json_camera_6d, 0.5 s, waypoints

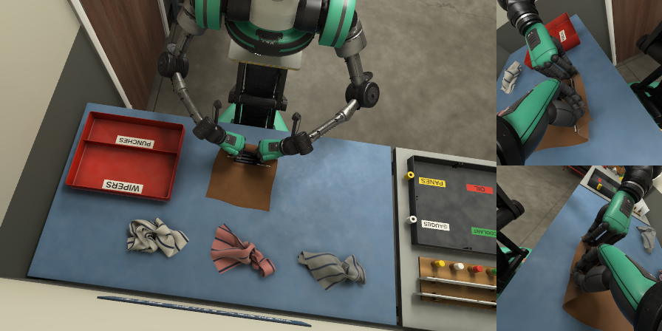R -50 -81 1314, -4 17 98, 97 24 0, 0, tips 16 47 121, 23 55 126, 4 53 125, -13 49 122, -28 51 109. L 73 -60 1315, -4 17 98, 100 4 3, 0, tips 15 -46 122, 20 -60 126, 4 -56 125, -12 -51 121, -28 -54 109. Base. Camera 2083, 7 -36 -93
{"right": {"position": [-0.050, -0.081, 1.314], "rotation": [0.239, -0.955, 0.174, 0.970, 0.243, 0.001], "gripper": 0.000, "thumb": [0.016, 0.047, 0.121], "index": [0.023, 0.055, 0.126], "middle": [0.004, 0.053, 0.125], "ring": [-0.013, 0.049, 0.122], "little": [-0.028, 0.051, 0.109]}, "left": {"position": [0.073, -0.060, 1.315], "rotation": [0.033, -0.985, 0.170, 0.999, 0.039, 0.031], "gripper": 0.000, "thumb": [0.015, -0.046, 0.122], "index": [0.020, -0.060, 0.126], "middle": [0.004, -0.056, 0.125], "ring": [-0.012, -0.051, 0.121], "little": [-0.028, -0.054, 0.109]}, "base": [0.000, 0.000, 0.000]}

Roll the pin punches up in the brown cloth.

{"right": {"position": [-0.054, -0.054, 1.303], "rotation": [0.245, -0.968, -0.047, 0.969, 0.244, 0.024], "gripper": 0.000, "thumb": [0.019, 0.068, 0.110], "index": [0.020, 0.039, 0.119], "middle": [0.005, 0.046, 0.121], "ring": [-0.013, 0.049, 0.122], "little": [-0.027, 0.051, 0.109]}, "left": {"position": [0.069, -0.033, 1.302], "rotation": [0.032, -0.998, -0.051, 0.999, 0.031, 0.012], "gripper": 0.000, "thumb": [0.018, -0.069, 0.110], "index": [0.020, -0.041, 0.119], "middle": [0.004, -0.050, 0.122], "ring": [-0.012, -0.052, 0.121], "little": [-0.028, -0.054, 0.109]}, "base": [0.000, 0.000, 0.000]}
